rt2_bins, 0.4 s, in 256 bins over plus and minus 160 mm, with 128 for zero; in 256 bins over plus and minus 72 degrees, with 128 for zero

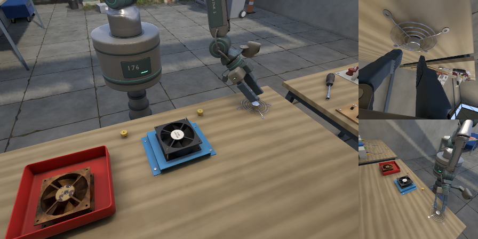R 576 408 62, 56 51 -66, -57 81 14, 38. Camera 1027 -149 503, -67 30 -68, 40 92 1

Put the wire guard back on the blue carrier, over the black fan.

0 132 132 114 128 128 128 148
